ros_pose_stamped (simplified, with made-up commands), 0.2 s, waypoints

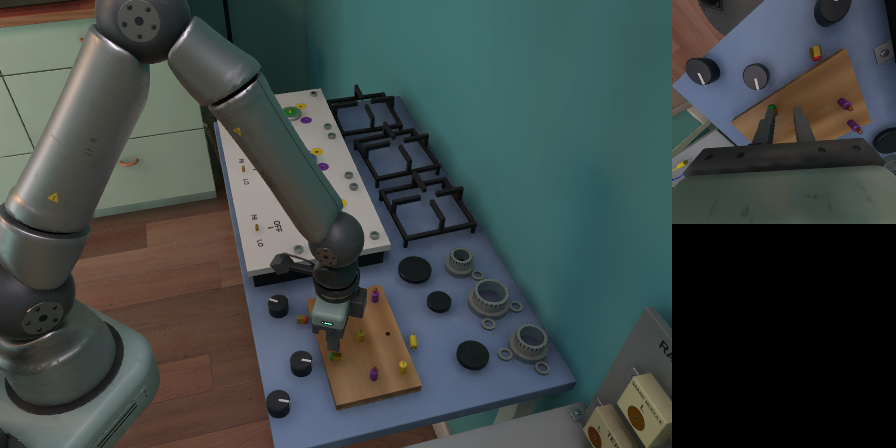R 304 -307 57, 0 0 -100, 96 26 0, 26. Base. Camera -192 -582 854, 63 35 -69, 48 -88 0
pose: {position: {x: 0.3045, y: -0.3074, z: 0.0574}, orientation: {x: -0.607, y: -0.795, z: -0.003, w: 0.000}}
gripper: {position: 0.0261}
base: {forward: 0.0000, left: 0.0000, turn_left: 0.000}

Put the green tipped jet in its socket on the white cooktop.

pose: {position: {x: 0.2888, y: -0.3190, z: 0.0531}, orientation: {x: -0.567, y: -0.824, z: -0.001, w: 0.001}}
gripper: {position: 0.0254}
base: {forward: -0.0001, left: 0.0000, turn_left: 0.000}
